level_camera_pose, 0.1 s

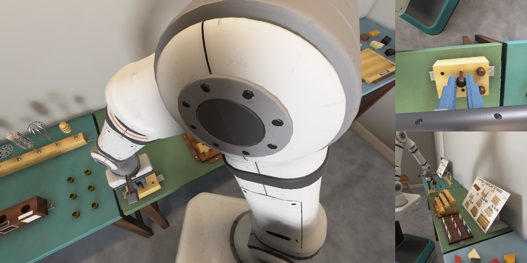R -180 587 194, 0 100 0, -89 0 -46, 14. Camera 673, 0 83 55, 100 0 0
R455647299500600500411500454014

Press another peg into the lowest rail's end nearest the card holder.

R457634300500600500411500454000
